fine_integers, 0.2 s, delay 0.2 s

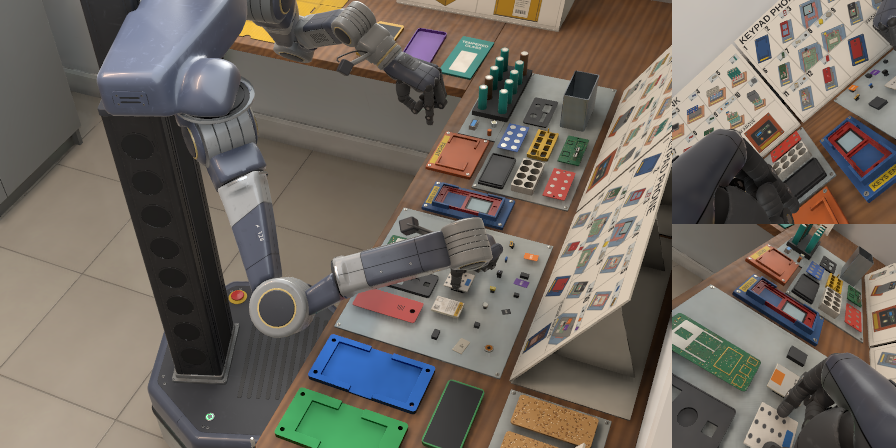R 472 -229 795, -13 5 -99, 33 95 1, 12, tips 15 29 125, 15 69 125, 6 44 65, -9 40 58, -21 40 53. L 408 116 876, 29 -14 -95, -85 42 -32, 0, tips 21 -44 80, 18 -48 124, 6 -44 74, -10 -40 66, -22 -38 59. Base. Camera 439 -1351 1992, -11 72 -69, 99 10 -6
47211,-22933,79486,-4969,-29637,-457,1233,1526,2879,12459,1544,6859,12534,637,4366,6550,-944,4012,5815,-2114,3976,5263,40833,11584,87593,-15582,24913,-4047,0,2118,-4413,8018,1755,-4750,12446,619,-4350,7439,-990,-4015,6604,-2239,-3837,5944,0,0,0

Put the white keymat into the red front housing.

47041,-18418,81343,-4956,-29646,-460,0,1606,3660,12273,1628,6053,12354,637,4414,6379,-1044,4136,5694,-2090,4021,5205,40819,11597,87601,-15583,24914,-4053,0,2127,-4428,8047,1693,-4822,12498,603,-4344,7444,-991,-4015,6658,-2238,-3838,5937,2,-2,0
